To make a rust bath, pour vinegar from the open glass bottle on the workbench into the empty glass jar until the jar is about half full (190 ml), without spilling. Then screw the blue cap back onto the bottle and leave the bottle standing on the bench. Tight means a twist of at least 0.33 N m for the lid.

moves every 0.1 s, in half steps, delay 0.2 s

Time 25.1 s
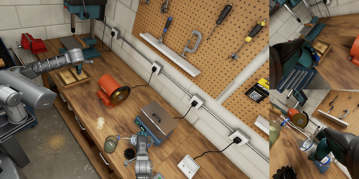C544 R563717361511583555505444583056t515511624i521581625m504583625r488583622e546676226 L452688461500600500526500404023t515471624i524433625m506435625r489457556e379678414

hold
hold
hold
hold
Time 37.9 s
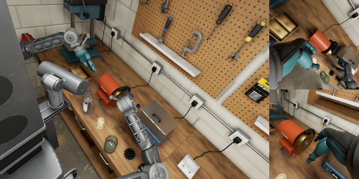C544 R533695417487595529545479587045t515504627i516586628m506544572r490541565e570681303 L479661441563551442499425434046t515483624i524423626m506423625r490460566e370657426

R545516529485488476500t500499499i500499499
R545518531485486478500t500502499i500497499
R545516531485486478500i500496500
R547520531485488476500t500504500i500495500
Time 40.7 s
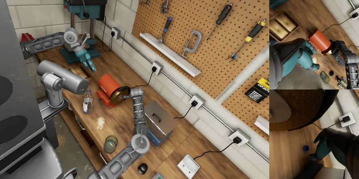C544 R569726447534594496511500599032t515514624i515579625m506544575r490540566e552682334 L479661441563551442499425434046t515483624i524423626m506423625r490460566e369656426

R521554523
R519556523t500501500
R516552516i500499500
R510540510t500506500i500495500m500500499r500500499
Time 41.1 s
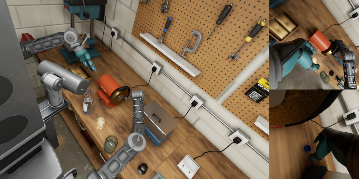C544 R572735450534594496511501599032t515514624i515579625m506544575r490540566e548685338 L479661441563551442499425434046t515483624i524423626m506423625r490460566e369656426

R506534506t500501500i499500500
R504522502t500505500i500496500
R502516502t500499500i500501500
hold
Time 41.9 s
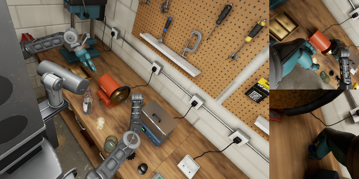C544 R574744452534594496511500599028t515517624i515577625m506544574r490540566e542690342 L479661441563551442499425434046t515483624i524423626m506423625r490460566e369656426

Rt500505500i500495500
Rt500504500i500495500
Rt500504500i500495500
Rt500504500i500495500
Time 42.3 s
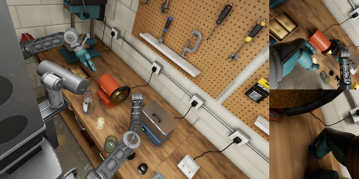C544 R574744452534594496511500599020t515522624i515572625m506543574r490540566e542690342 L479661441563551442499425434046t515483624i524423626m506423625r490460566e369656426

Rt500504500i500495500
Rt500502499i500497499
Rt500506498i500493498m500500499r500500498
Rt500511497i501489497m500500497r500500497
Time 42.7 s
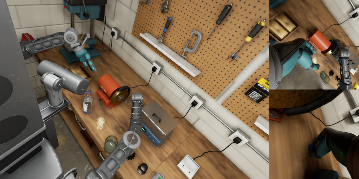C544 R574744452534594496511500599016t515525625i515568626m506543574r490540566e542690342 L479661441563551442499425434046t515483624i524423626m506423625r490460566e369656426

Rt501513497i502488497r500500497
Ri502488497m500500497r500500497
Rt502513497m500500497r500500497
Ri501488497m500500497r500500497
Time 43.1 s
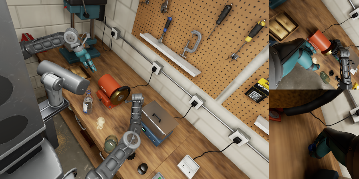C544 R574744452534594496511500599014t515526624i516567625m506544571r490540563e542690342 L479661441563551442499425434046t515483624i524423626m506423625r490460566e369656426

Ri501487497m500500497r500500497
Rt501514497m500500497r500501497
R498494498i502487496m500500497r500501497
R498484498m500500497
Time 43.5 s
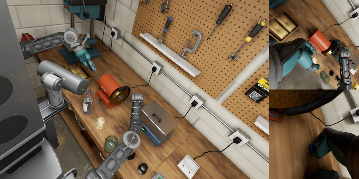C544 R574744452534594496511500599014t515526624i515566625m506544567r490540559e542690342 L479661441563551442499425434046t515483624i524423626m506423625r490460566e369656426

R496466496
R492452494502500502500m500501498r500501499
R486434484506500506500
R483420475510502512500e553468458
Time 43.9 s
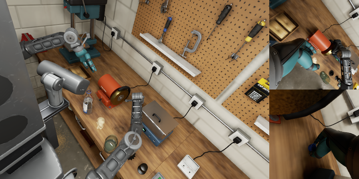C544 R573740452534594496511500599014t515526624i515566625m506544564r490541557e544689341 L479661441563551442499425434046t515483624i524423626m506423625r490460566e369656426

R477410465515502520500e564470440
R471408459521502527500e564480434
R469416453523502531500e560492428
R469428455525502533500e552498429
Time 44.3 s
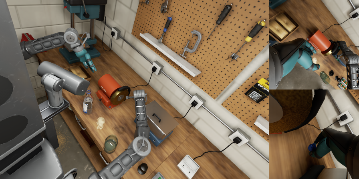C544 R569724447524597504512492599014t515526624i515566625m506545563r490542556e553683332 L479661442563551442499425434046t515483624i524423626m506423625r490460566e370657426

R473446455525502535500
R477458457525502535500
R479472459525500533500
R479476459525500533500
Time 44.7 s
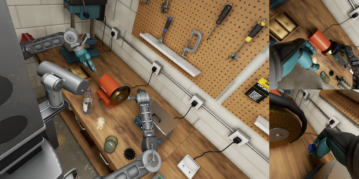C544 R562710438504598522517478596014t515526624i515566625m506545563r490542556e564683317 L479661441563551442499425434046t515483624i524423626m506423625r490460566e369657426

R479478459525502533500
R479478461525502533500
R479480461525502533500
R479480461525502533500e514520434
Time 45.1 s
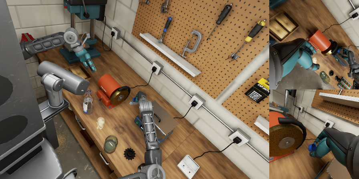C544 R557705431483590539524465591014t515526624i515566625m506545563r490542556e570689303 L479661441563551442499425434046t515483624i524423626m506423625r490460566e369657426

R477480459525502533500e510522438
R477480461525500533500e506524440 L502500498
R477482461525500533500 L508504494
R479482461525502533500 L520510487498500498500
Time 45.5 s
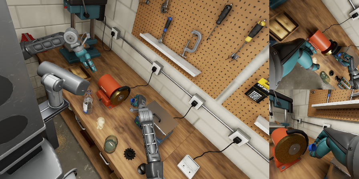C544 R552700424465576555534456583014t515526624i515566625m506545563r490542556e572693291 L479661441563551442499425434046t515483624i524423626m506423625r490460566e370657426

R479482461525502533500 L539518475496500496500
R477480461527502533500 L557524462496500494500
R475482463527502531500 L575532450494502494500
R475484463525502531500 L586536444494502494500
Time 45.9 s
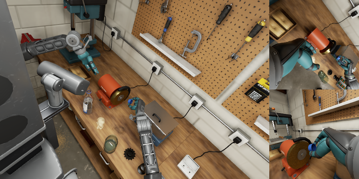C544 R546695416451556567545450574014t515526624i515566625m506545563r490542556e572699279 L484663438564549441498424435046t515483624i524423626m506423625r490460566e371657427

R475482463525500533500 L590540441492500492500e550502511
R475480463527500533500 L590540441492500492500e554502510
R475482463527502533500 L590540441492500492500e558502508
R475484465525502533500 L590538443494500492500
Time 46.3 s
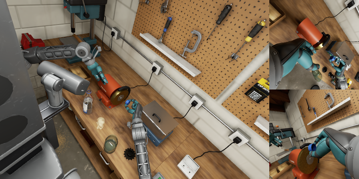C544 R541691409442531576557449564014t515526624i515566625m506545563r490542556e567712272 L501670426566543438493421439046t515483624i524423626m506423625r490460566e380658429

R479484467523502529500 L580534446494500492500
R481486471519502525500t500514497r499501499 L569530454494500494500
R487490480515502518500 L549522467496500494500
R492494488510500512500 L531514479
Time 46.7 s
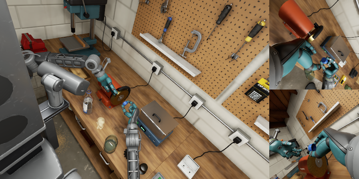C544 R535686402440503580569452554014t515526624i515566625m506545563r490543556e552735269 L520678413567536435488419443046t515483624i524423626m506423625r490460566e395660430

L514506490
R498498498
hold
hold
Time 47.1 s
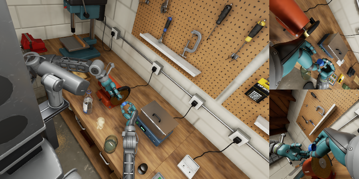C544 R534685400440496580572453551014t514526624i515566625m506545563r489543555e548739268 L524680410568534435487419443046t515483624i524423626m506423625r490460566e398661430

hold
L506502494
L514506486i500501500
L527512475
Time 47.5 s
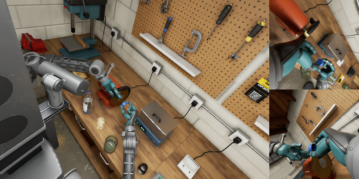C544 R534685400440496580572453552014t514526624i515566625m506545563r489543555e547739268 L524680410568534435487419443046t515483624i524423626m506423625r490460566e398661430

L533514469t500499500m500501500e530488495
L531514469e530490495
L525512477
L516508484
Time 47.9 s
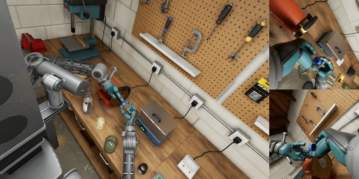C544 R534685400440496580572453552014t514526624i515566625m506545563r489543555e547739268 L530682404568534435487419443045t515483624i524423626m506423625r490460566e404659429

L510504490
L504502496
hold
hold
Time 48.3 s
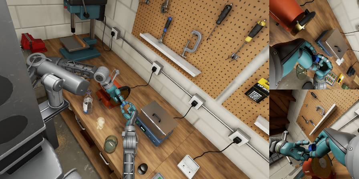C544 R534685400440496580572453552014t514526624i515566625m506545563r489543555e547739268 L532683401568534435487419443044t515483624i524423626m506424625r490460566e406659429

Lt500495500i500506500m500505500
hold
Rt502514496i502488497 Li500506500m500505500
Lt500496500i500506500m500505500
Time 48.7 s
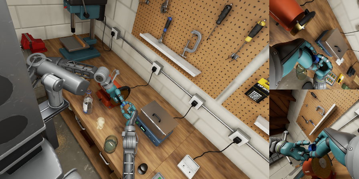C544 R534685400440496580572453552014t514526624i515566625m506545563r489543555e547739268 L532684401568534435487419443037t515479624i524428626m506427625r490460566e406659429

Lt500496500i500506500m500505500
Lt500496500i500506500m500505500
Lt500496500i500501500m500505500
Lt500495499i499504499m500502499
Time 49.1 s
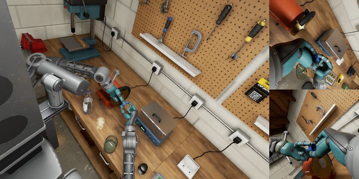C544 R534685400440496580572453552014t515527624i515567625m506545563r489543555e547739268 L532684401568534435487419443027t515476625i524434626m506433626r490460566e406659429

Lt501483495i499509497m499507497r500499498
Lt503472490i498515495m499512494r500500497
Lt503470489i498516494m499514494r500500497
Li497517494m500515494r500500497
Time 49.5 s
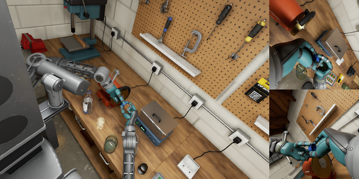C544 R534685400440496580572453552014t515527624i515567625m506545563r489543555e547739268 L532684401568534435487419443024t515473624i524435626m506434625r490459564e406659429

Lt503471489r500500497
Lr500500497
Lr500500497
hold
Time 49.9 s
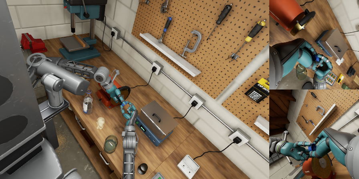C544 R534685400440496580572453552014t515527624i515567625m506545563r489543555e547739268 L532684401568534435487419443023t515473624i523435625m506435625r490460561e406659429

Rt501507499i501493499 Lr500499498
Rt499500500i500499500
Rt500498500i500502500
Rt500496500i500504500 Lr500499498
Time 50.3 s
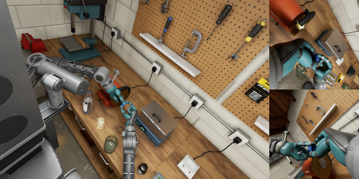C544 R534685400440496580572453552015t515526624i515567626m506545563r489543555e547739268 L532684401568534435487419443023t515473624i523435625m506435625r490459558e406659429

Rt500490500i500510500m500499503r500499503
Rt501490500i500510500m500499506r500499505
Rm500500506r501499505
Rm500500506r501499505
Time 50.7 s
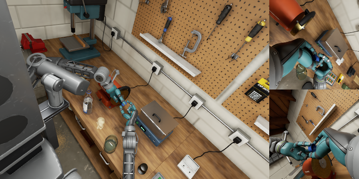C544 R534685400440496580572453552026t514519624i515575626m506544565r489543557e547739268 L532684401568534435487419443023t515473624i523435625m506435625r490458556e406659429

Rm500500505r500499505
Rm500500504r500499504
R502500500r500499503 L498498504
R502500498 L492496508
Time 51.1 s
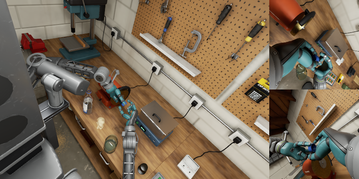C544 R534685400440496580572453552032t515514624i515579626m506544572r490541564e547739268 L532684401568534435487419443023t515473624i523435625m506435625r490458556e406659429

R502502496500502500500t500498500i500502500m500500501 L482492515
R500502494498504502500 L469486525500500502500
R492504496492506506500t500496500i500504500 L459482531504498506500
R480506499484508510500 L453478533510498512500
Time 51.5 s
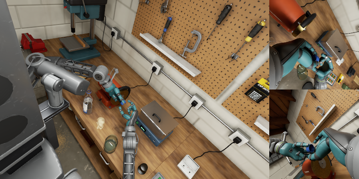C544 R535685400441496580572453551034t515513624i515580626m506544574r490540566e547739268 L530683404568534435487419443023t515473624i523435625m506435625r490458556e405660429

R466510503478510511500t500496500i500504500 L449480527513496518500
R454512507474514515500i500503500 L447480520517496527500e484456488
R450512507471518517500t500496500i500504500 L448484514521494531500
R448512508469518519500e420540564 L450482513525494533500
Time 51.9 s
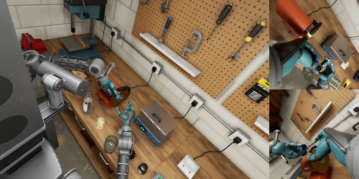C544 R529687400447503585579467551041t515508624i515585626m506544574r490540566e535749274 L519679411565548441498423436023t515473624i523435625m506435625r490458556e398655429

R448514508467516517500t500496500i500504500 L452486513525494535500
R448514508467516517500e450512565 L452484511523494535500
R444518506472516515500t500496500i500504500e470504553 L450486513523492535500
R440524504478512511500e499494534 L450484513523494533500
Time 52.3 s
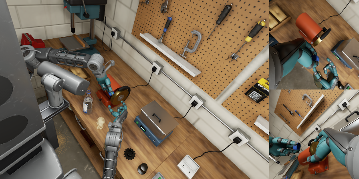C544 R519691402456515589588489546047t515504624i515590626m506544574r490540566e520755287 L508676414554570454518437425023t515473624i523435625m506435625r490458556e398645425

R440534500486508508500t500495500i500504500e504498512 L454486511523494533500
R436542498492504504500i500503500e492504494 L452488513523494535500
R432548496t500495500i500505500e481510479 L450494511525494535500
R430550494e469512471 L450498511525494535500e507464478
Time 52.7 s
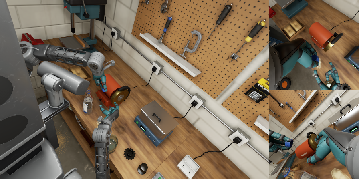C544 R508696403461522590592499540054t515500624i515594626m506544574r490540566e520754291 L499674417540585467532453418023t515473624i523435625m506435625r490458556e398639422

R430552494t500495500i500505500e463514469 L450506511523494533500e503454470
R428552494e479508473 L448512510523494533500e499446460
R434548494t500496499i500503499e493504480 L450516513523494533500e499446458
R444546494t500498500e489504482 L454516511521494529500e503452460
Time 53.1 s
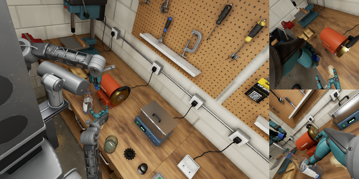C544 R494706402461522589592500540063t515494624i515600625m506544574r490540566e514757286 L488675420520597484544477413023t515473624i523435625m506435625r490458556e400632417

R456536497t500498500i500502500e480506485 L464514507515494522500e505464466
R468524497e482504489 L474510505510496516500e505474474
R484512500e490502496 L488506504506498508500t502471489r500499500e504484484
R494504500e496500500 L496502502504500504500
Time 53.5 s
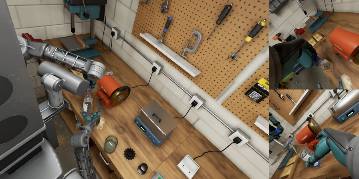C544 R483714401461522589592500540067t515491624i515603625m506544574r490540566e511758282 L478678423503600498550497414023t515473624i523435625m506435625r490458556e399622410

Re498500500
hold
hold
Rm500500501 L500500500
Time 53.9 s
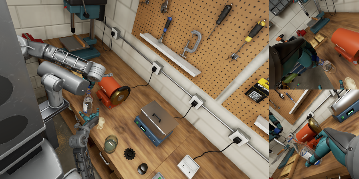C544 R482715401461523589592500540067t515491624i515603625m506544574r490540566e509759281 L477678423500600500551500414023t514473624i523436625m506434625r490457556e400620407

Rt500499500i502501500m499501512r500499505
Rt500498500i504502500m498509532r499501524
Rt500498499i505502500m498538545r498527550
Rt500498499i504502500m498559535r498555548
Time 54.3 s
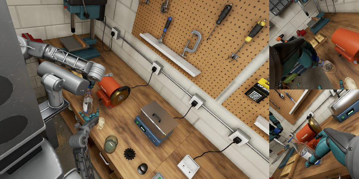C544 R482715401461523589592500540068t515490624i516604624m506544583r490539570e509759281 L477678423500600500551500414023t514473624i523436625m506434625r490457556e400620407

Rm500542517r499562525
Rm500523501r500534505
Rm500510499r500516498
Rr500507499
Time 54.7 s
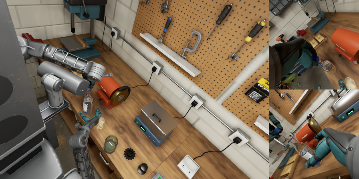C544 R482715401461523589592500540096t515488623i521605625m504598627r488597623e510759281 L477678423500600500551500414023t514473624i523436625m506434625r490457556e400620407

hold
hold
hold
hold
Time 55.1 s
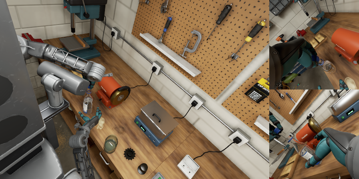C544 R482715401461523589592500540096t515488623i521604625m504606625r488607622e510759281 L477678423500600500551500414023t514473624i523436625m506434625r490457556e400620407

hold
hold
hold
hold
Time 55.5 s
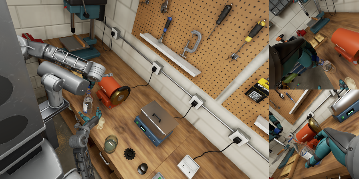C544 R482715401461523589592500540096t515488623i521604625m504606625r488607622e510759281 L477678423500600500551500414023t514473624i523436625m506434625r490457556e400620407

hold
hold
hold
hold
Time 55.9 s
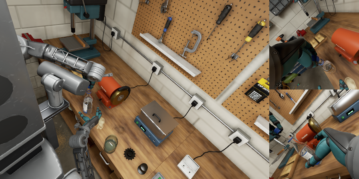C544 R482715401461523589592500540096t515488623i521604625m504606625r488607622e510759281 L477678423500600500551500414023t514473624i523436625m506434625r490457556e400620407

hold
hold
hold
hold
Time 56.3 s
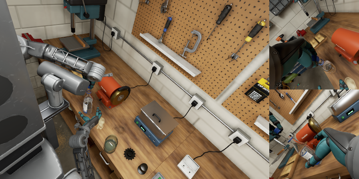C544 R482715401461523589592500540096t515488623i521604625m504606625r488607622e510759281 L477678423500600500551500414023t514473624i523436625m506434625r490457556e400620407

Lt504470488
hold
hold
hold
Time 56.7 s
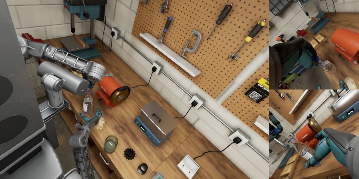C544 R482715401461523589592500540096t515488623i521604625m504606625r488607622e510759281 L477678423500600500551500414023t515473624i523435625m506434625r490457556e400620407

hold
hold
hold
hold
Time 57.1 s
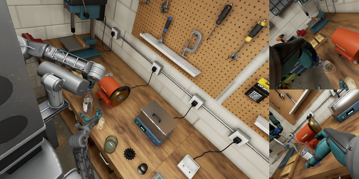C544 R482715401461523589592500540096t515488623i521604625m504606625r488607622e510759281 L477678423500600500551500414023t515473624i523435625m506434625r490457556e400620407

hold
hold
hold
hold
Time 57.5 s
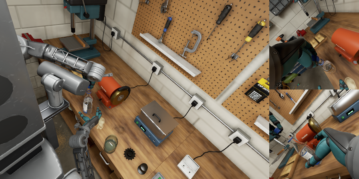C544 R482715401461523589592500540096t515488623i521604625m504606625r488607622e510759281 L477678423500600500551500414023t515473624i523435625m506434625r490457556e400620407

hold
R498508512t500501501i500501500m500499500r500499500 L496500502
R495516528t500503502i500498501m500497500r500496500 L492502504t504466486i498519493m499517493
R491528548m500497500 L486502506t505465485i498520493
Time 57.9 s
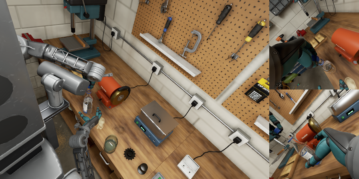C544 R482716401461523589592500540096t515488623i521604625m504606625r488607622e510759281 L477678423500600500551500414023t515473624i523435625m506434625r490457556e400620407

R488536562t500504501i500495501m500495500r500496500e487498536 L482502505i497520493m499518492
R486540568t500506502i500498501m500499500r500497500e487496542 L480502507
R484536566t500515503i500495501m500496500r499495500e485496542 L480502507
R484528556t500503500i500501499m500496500e481496537 L480502507
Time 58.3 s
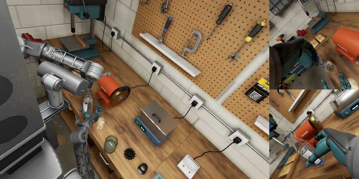C544 R480722411461523589592499540093t515492624i521598626m504601625r488602622e507759286 L474679424500600500550500414022t515472624i525436625m505435625r490457556e398621408

R483518546i500500499m500495500r500497500e481496533 L478502507
R487510532i500500499e485496526 L478502507
R491506522i500498499e489498518 L480502507
R496504510t500500499e496498510 L480502507
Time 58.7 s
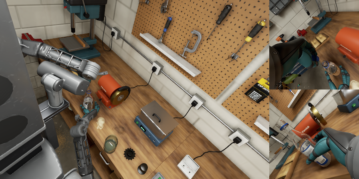C544 R477727422461522589592499540084t515498625i521597626m504597625r487597622e504758294 L470679426500600500550500414022t515472624i524436625m505435625r490457556e393621409

Rt500506501i500497501m500497500 L480504507
Rt499500500i500500501m500500499 L480502509
Rt500499500i500501500m500501500 L480502507
Rt500498499 L480502507
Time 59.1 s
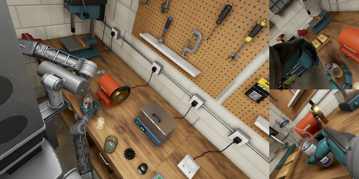C544 R476727424461523589592499540080t515500625i521595626m504595625r488597622e503757296 L466680428500600500550500414022t515472624i524436625m505435625r490457556e388622410

L480502507
L480502509
L480502507
L480502507
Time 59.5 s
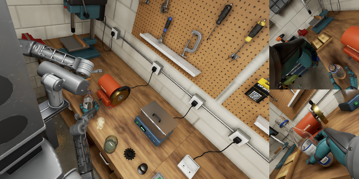C544 R476727424461523589592499540083t515498624i521596626m504596625r488597622e503757296 L461680430500600500550500414022t515472624i524436625m505435625r490457556e384624411

L480502507
L478504509
L478504507
L480502507
